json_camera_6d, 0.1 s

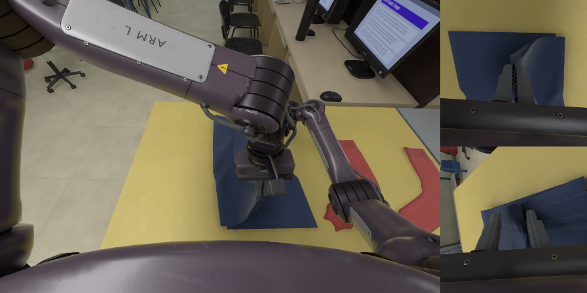R 105 -127 768, -66 -3 75, 64 49 59, 33. L 103 108 425, 13 73 68, -99 4 14, 4. Base. Head 0 55. Camera 739, 0 -57 -82
{"right": {"position": [0.105, -0.127, 0.768], "rotation": [0.390, -0.868, 0.306, 0.638, 0.495, 0.590], "gripper": 0.033}, "left": {"position": [0.103, 0.108, 0.425], "rotation": [-0.073, 0.686, -0.724, -0.989, 0.043, 0.141], "gripper": 0.004}, "base": [0.000, 0.000, 0.000], "head": [-0.001, 0.961]}

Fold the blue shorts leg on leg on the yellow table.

{"right": {"position": [0.122, -0.127, 0.766], "rotation": [0.390, -0.868, 0.306, 0.638, 0.494, 0.590], "gripper": 0.033}, "left": {"position": [0.103, 0.108, 0.425], "rotation": [-0.074, 0.686, -0.724, -0.989, 0.043, 0.142], "gripper": 0.000}, "base": [0.000, 0.000, 0.000], "head": [-0.001, 0.961]}
